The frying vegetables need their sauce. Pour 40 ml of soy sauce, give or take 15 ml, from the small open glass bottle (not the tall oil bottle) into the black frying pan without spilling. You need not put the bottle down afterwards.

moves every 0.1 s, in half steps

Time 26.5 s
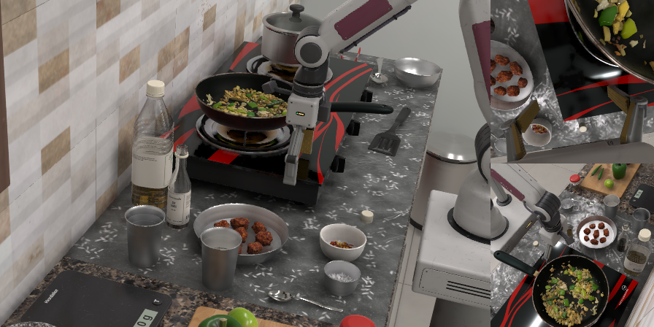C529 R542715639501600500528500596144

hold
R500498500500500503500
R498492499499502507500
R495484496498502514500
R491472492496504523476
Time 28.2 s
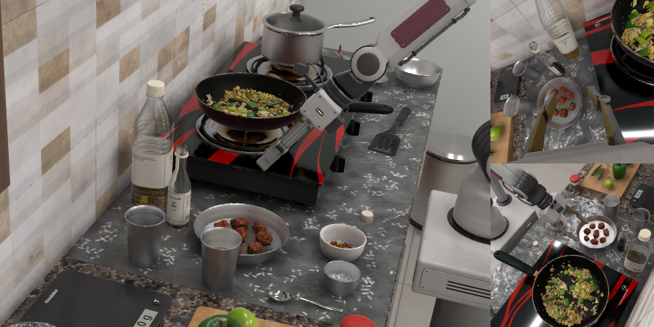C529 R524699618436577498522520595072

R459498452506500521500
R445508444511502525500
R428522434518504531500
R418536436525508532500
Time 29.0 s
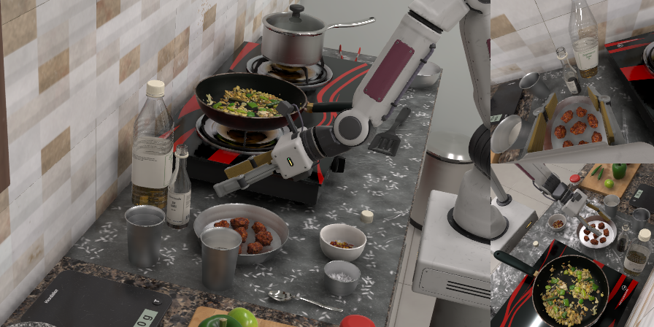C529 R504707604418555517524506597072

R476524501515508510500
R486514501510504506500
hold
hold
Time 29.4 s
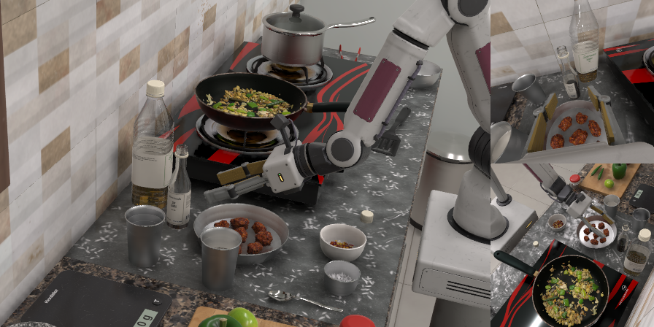C529 R501710604417550524528500596072

hold
hold
R493508502
R482516506
R463530510
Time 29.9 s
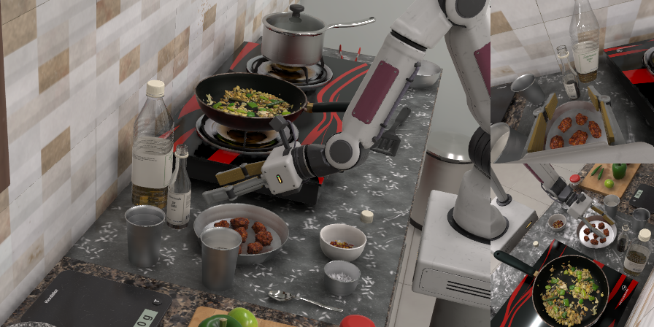C529 R500710604417550524528500596072

R445542516
R428546520
R421544522
R424534522
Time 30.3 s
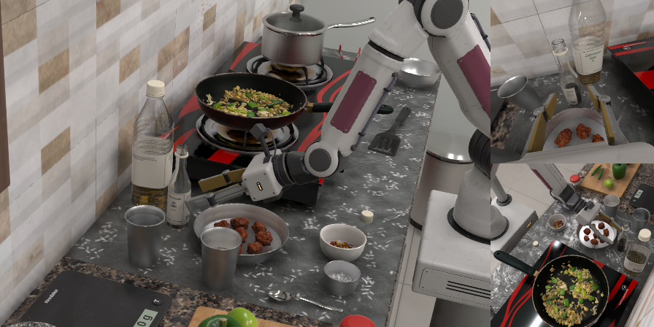C529 R490717607417550524528500596072

R432522519
R449512514
R464506509
R479502506
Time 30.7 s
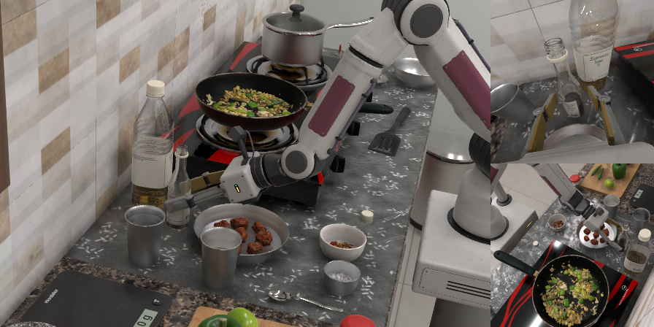C529 R481720609417550524528500596072

hold
hold
R500500500499500502460
R500500500500500500460
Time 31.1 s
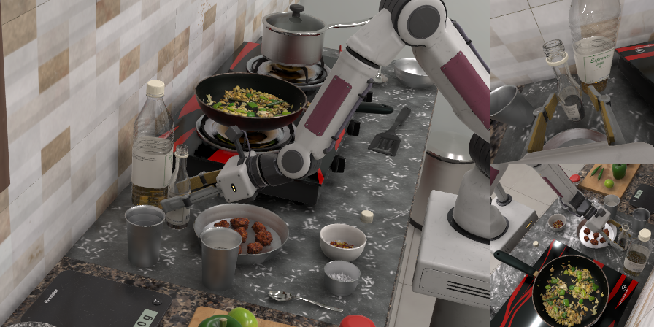C529 R479720610417550524528500596072

R500500500500500500460
hold
hold
R500500500500500500471
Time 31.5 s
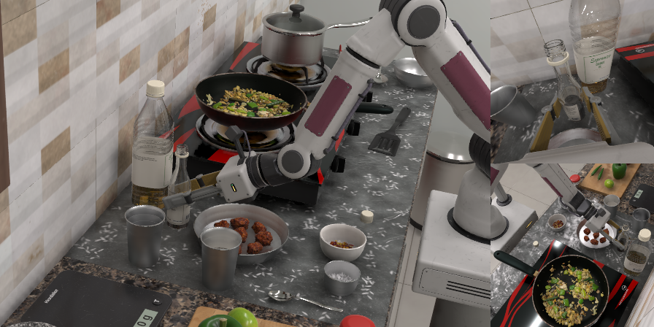C529 R479720610417550524528500596047

hold
hold
hold
hold
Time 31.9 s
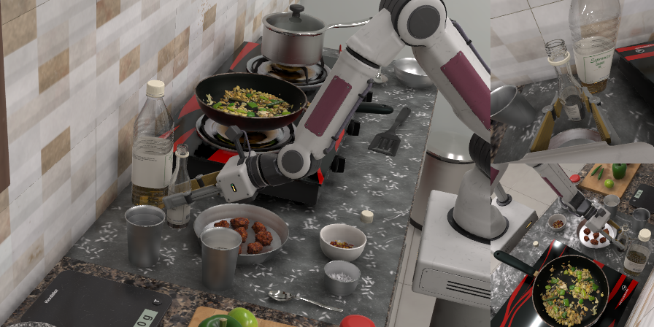C529 R479720610417550524528500596044

hold
hold
hold
hold
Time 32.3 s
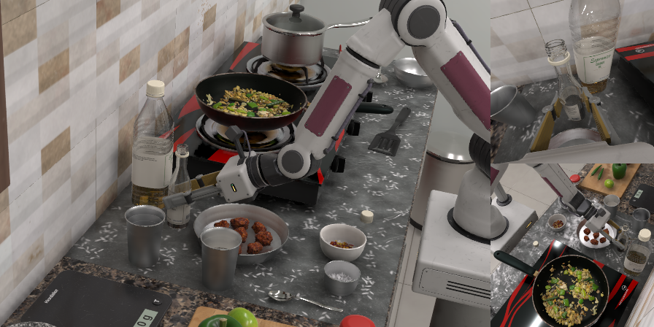C529 R479720610417550524528500596044

hold
R500492500
R500480500
R500458500
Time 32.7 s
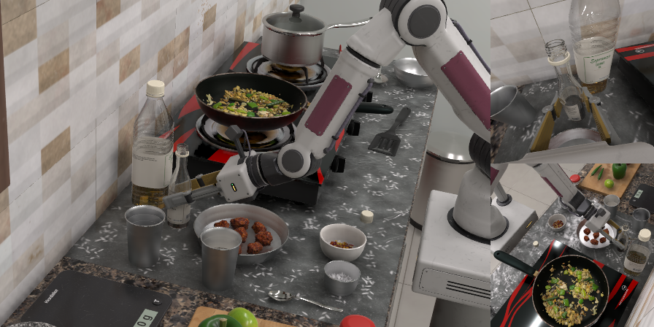C529 R479720610417550524528500596044

R501436498
R504414498
R508402496
R514398496
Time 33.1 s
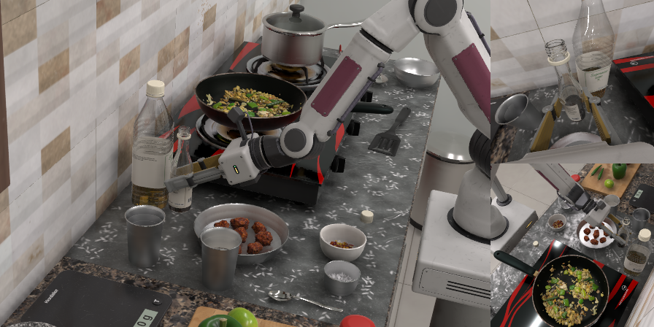C529 R480708609417550524528500596044

R517402496
R517420496
R514440496
R510466498
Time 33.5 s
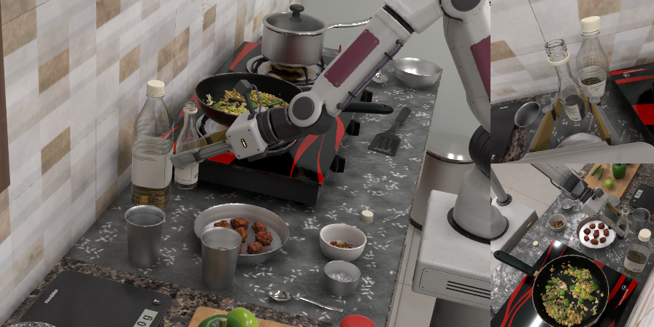C529 R482695609417550524528500596044

hold
hold
hold
hold
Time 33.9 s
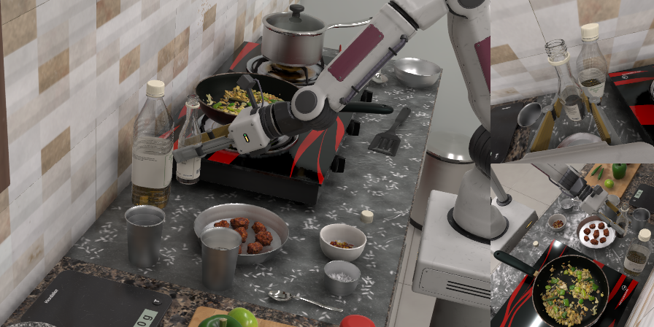C529 R483693609417550524528500596044

R503494503496502499500
R508488506490504499500
R515478513481506497500
R520472520473510495500
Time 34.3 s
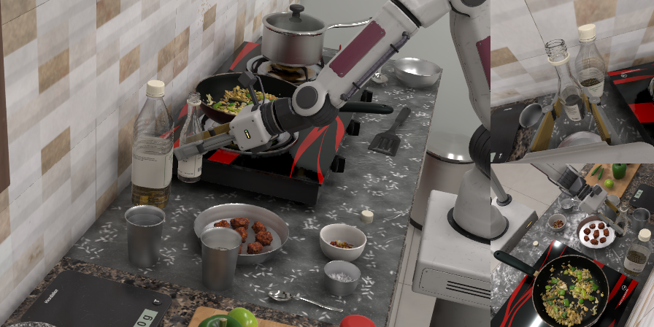C529 R484692609417551523529504596044

R524466531465514494500
R526464537458516494500
R527464546454518495500
R527466549453518497500
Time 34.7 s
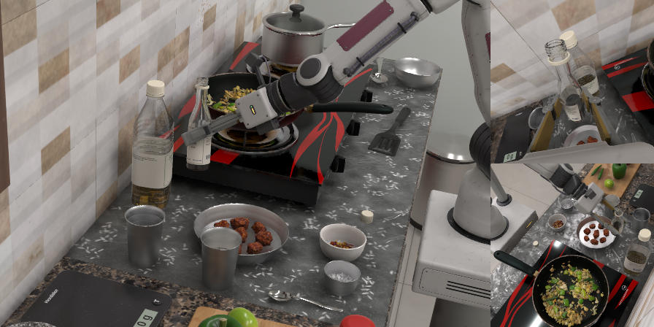C529 R488686615421558518537522590044

R526472553453518497500
R525474555453518500500
R522478558453518500500
R522480561453520503500
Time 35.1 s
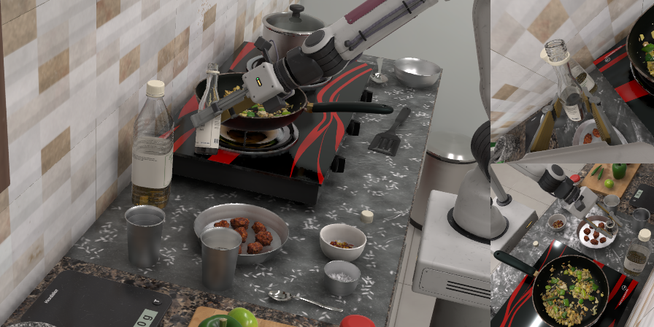C529 R492682623423563510546544577044

R523484563453520503500
R521484565454520505500
R518488565455522507500
R518490565454522508500
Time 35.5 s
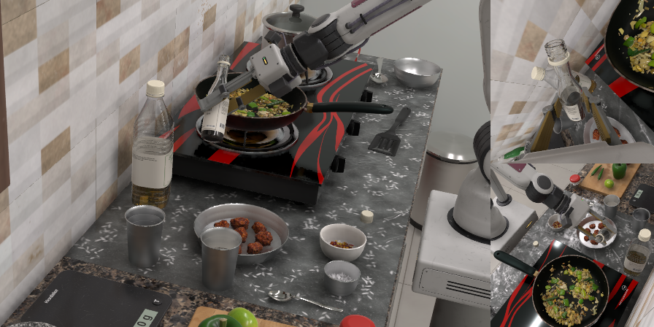C529 R495680632422563503551560561044

R517492567455522510500
R516494568456522512500
R516498568457522514500
R516500568457524514500
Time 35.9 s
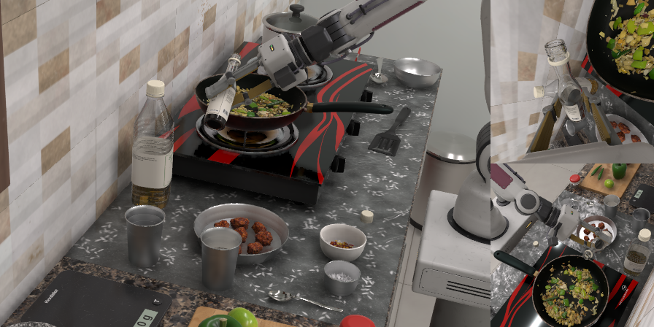C529 R498679642419559497554575538044

R514504564459522515500
R512506560462522515500
R510506553468518513500
R508506543475516511500
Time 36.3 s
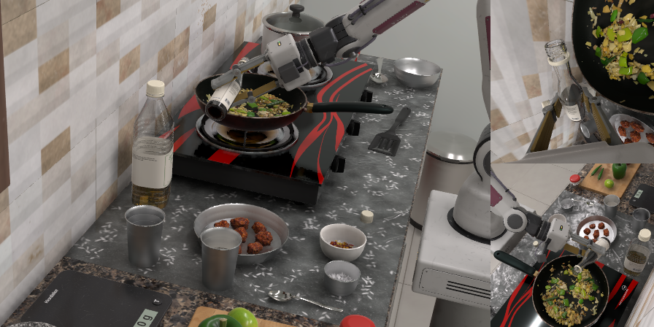C529 R500680652414551495550585514044

R507504532482512509500
R503504521488508505500
R504502511
hold
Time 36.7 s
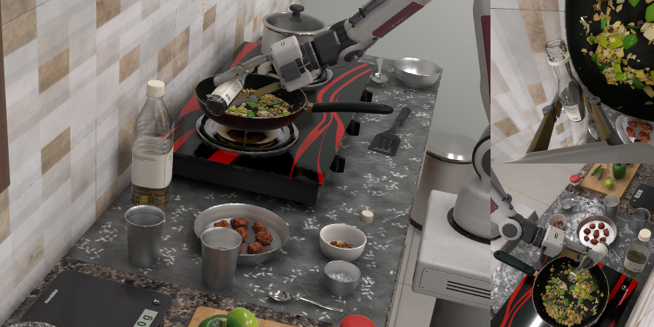C529 R501681657412547495547588501044

hold
hold
R500498500495500503500
R498498499491500505500
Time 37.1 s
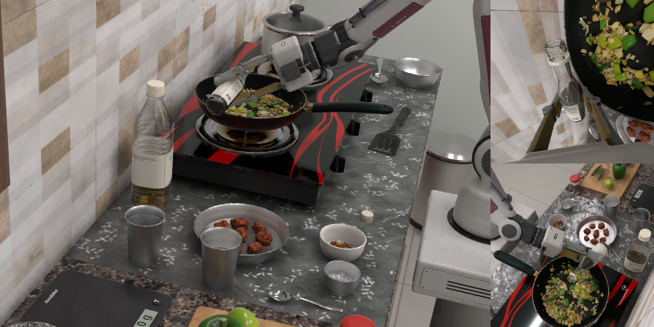C529 R501681658412546495547589501044

R498500499486500507500
R500500497485500506500
R500498497484500507500
R498498496484500507500
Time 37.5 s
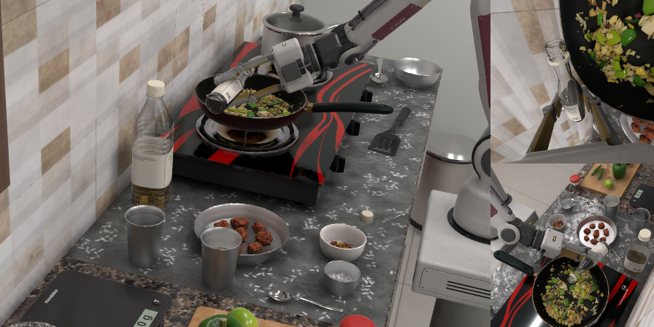C529 R501681657410543492543590494044

R498498499484500507500
R498498499486500507500
R500498500486500507500
R500500500488500505500
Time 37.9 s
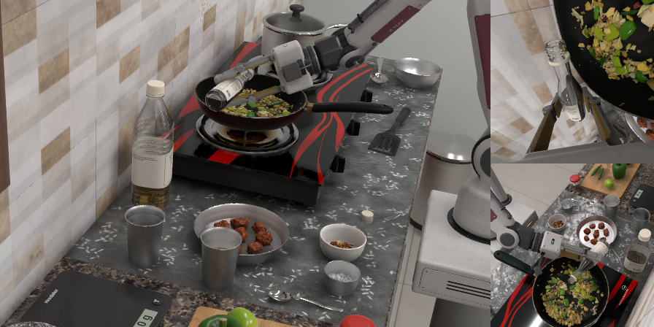C529 R501680657409539488540591486044

R500500500491500505500
R500500500492500504500
R500500500492500504500
R500498500492500504500
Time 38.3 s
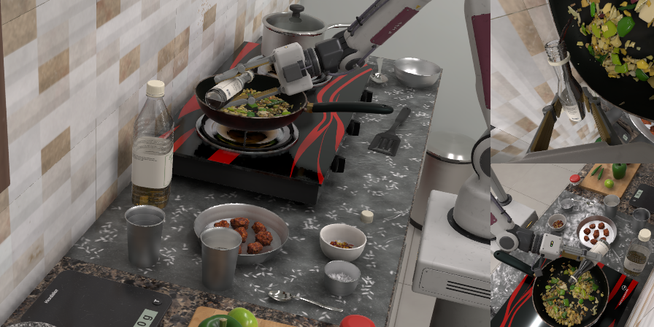C529 R501680657408536487538591482044

hold
R500498500495500503500
hold
R500500500496500502500
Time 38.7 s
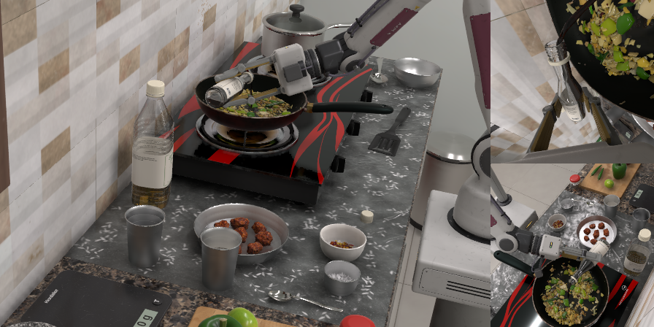C529 R500680657407534485536591479044

R500500500496500502500
hold
R500500500496500502500
hold
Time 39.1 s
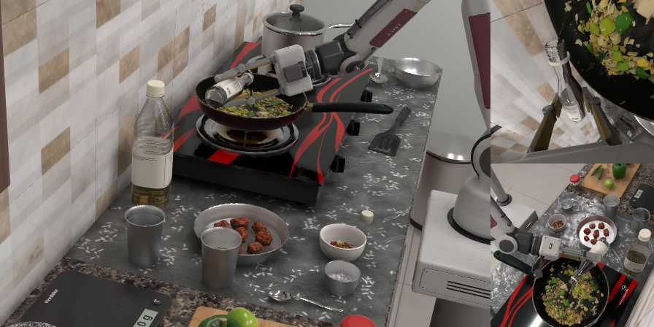C529 R500680657407533485536590477044

hold
hold
hold
R500498500499500502500
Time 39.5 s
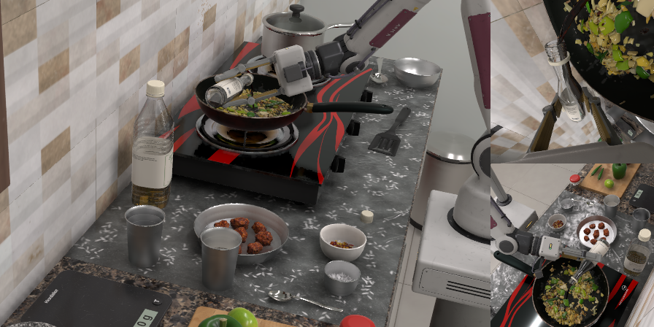C529 R500680657407532484535590476044

hold
hold
hold
hold
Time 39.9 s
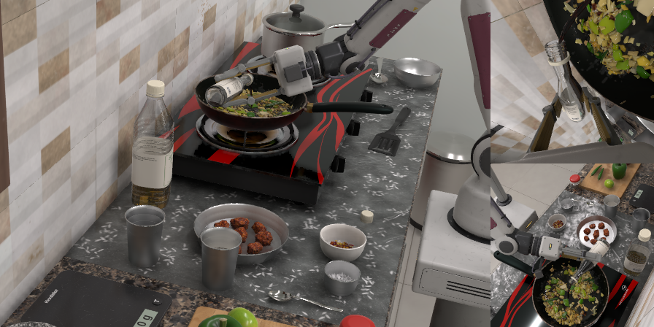C529 R500680657406532484535590476044

hold
hold
R501500498501500498500
R501500498505500497500
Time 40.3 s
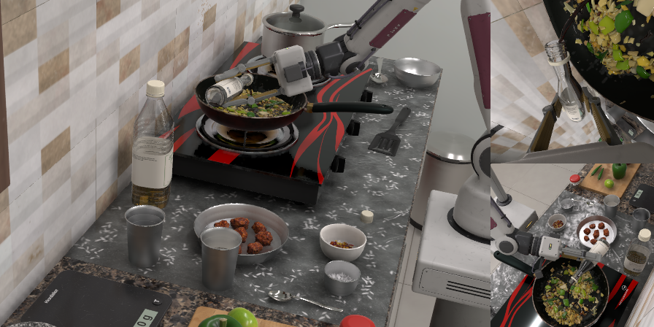C529 R500680657407532484535590476044

R500500500512500495500
R500500500521500491500
R502500501529500488500
R502500501534500484500
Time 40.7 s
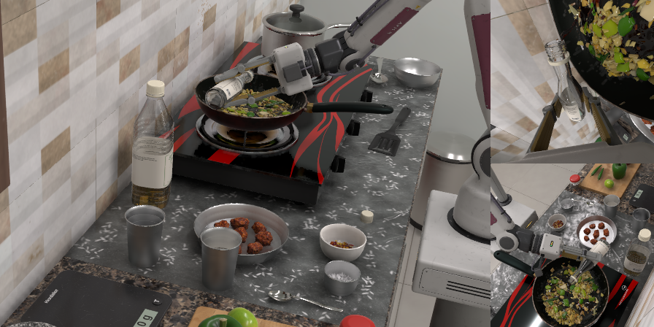C529 R500680657408537487539591484044

R502500501540498481500
R501500498542496481500
R502496494545494480500
R503492490545494480500
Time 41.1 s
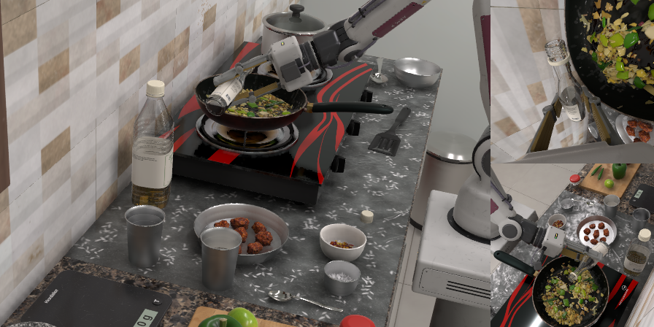C529 R501680657412548495548588505044

R503488487545492480500
R504486485547492482500
R504484483545492483500
R505480478547492485500
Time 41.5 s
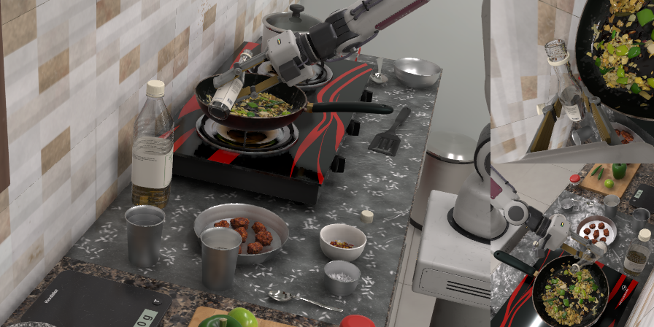C529 R501679655417556504555580525044

R505478475547492485500
R506478474547490485500
R505478473547490485500
R505478473546490486500
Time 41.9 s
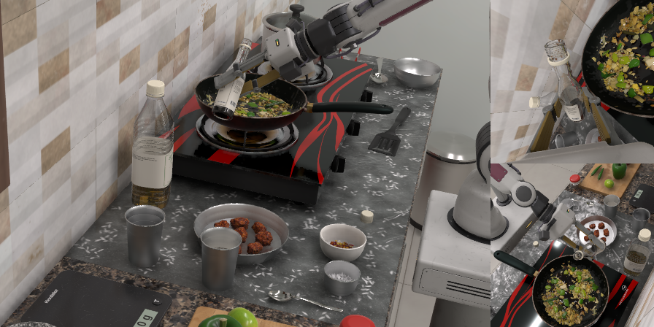C529 R502676651422561515560565547044

R505476473547492487500
R503478474547492487500
R504478477547494487500
R504478477547494487500
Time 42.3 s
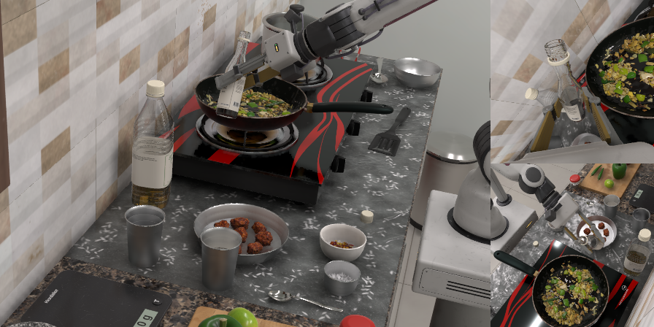C529 R503672647426561529562544566044

R504480480547494487500
R504484483547496487500
R503486487546496489500
R502488488543498489500
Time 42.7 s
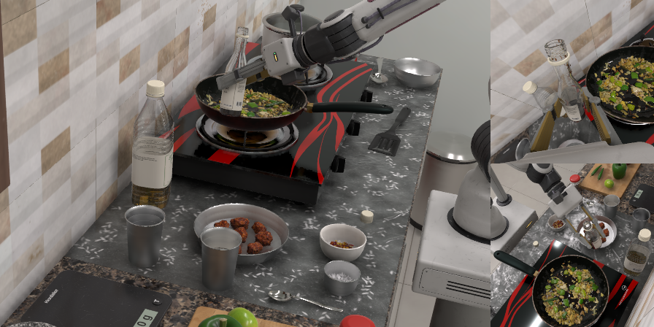C529 R503670644429557541562524575044

R501490493536498491500
R501494496531500492500
R500496500522500495500
R500498500515500497500
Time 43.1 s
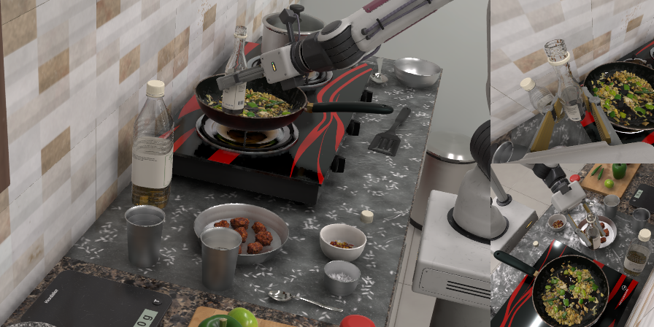C529 R503668643432551552562504578044

R500498500510500498500
hold
hold
hold
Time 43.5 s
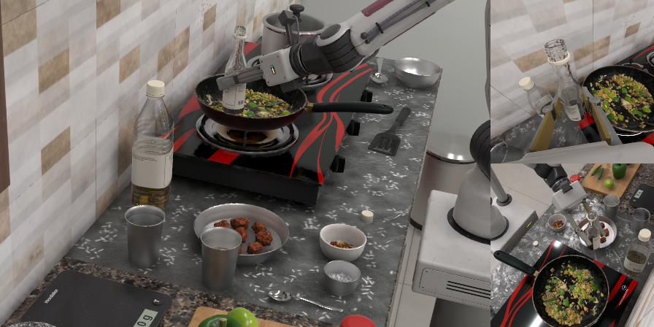C529 R503668643432550554562500578044

R500500500
hold
hold
hold
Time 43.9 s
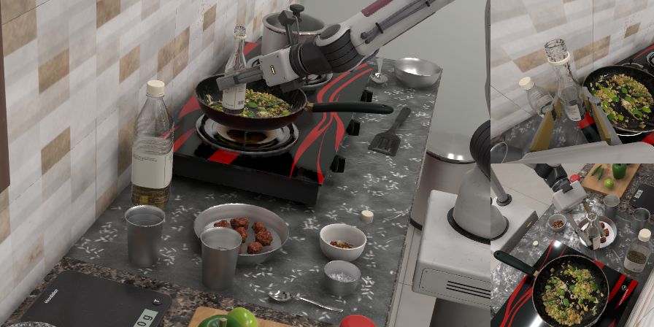C529 R503668643432550554562500578044

hold
hold
hold
hold
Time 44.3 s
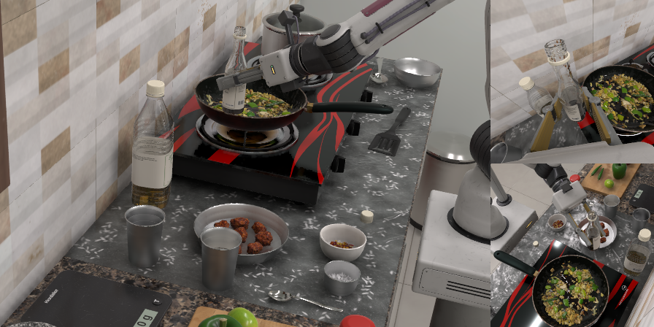C529 R503668643432550554562500578044

hold
hold
hold
hold
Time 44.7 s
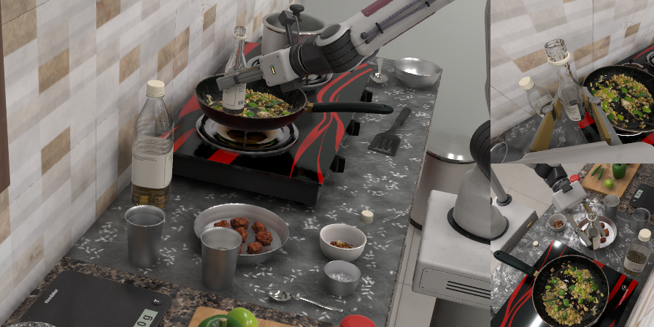C529 R503668643432550554562500578044

hold
hold
hold
hold
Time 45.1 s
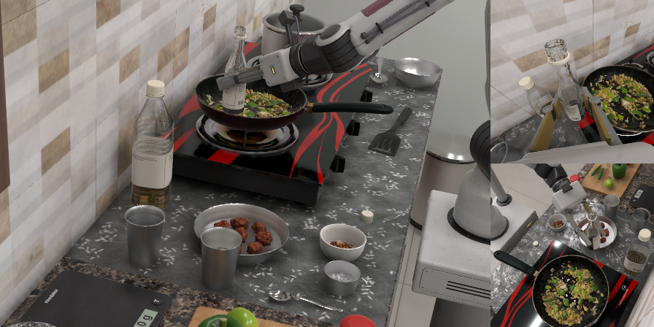C529 R503668643432550554562500578044

hold
hold
hold
hold
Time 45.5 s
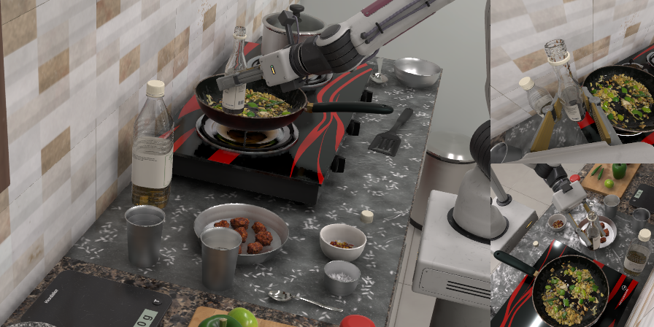C529 R503668643432550554562500578044

hold
hold
hold
hold
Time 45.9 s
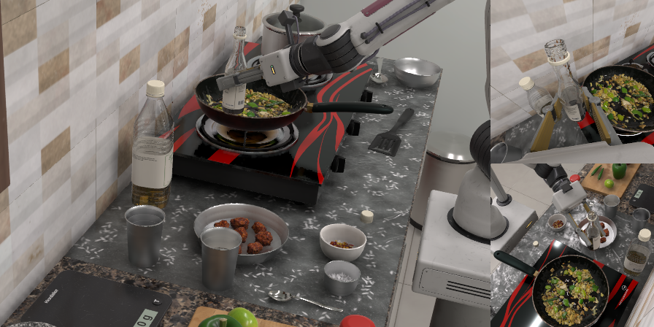C529 R503668643432550554562500578044

hold
hold
hold
hold
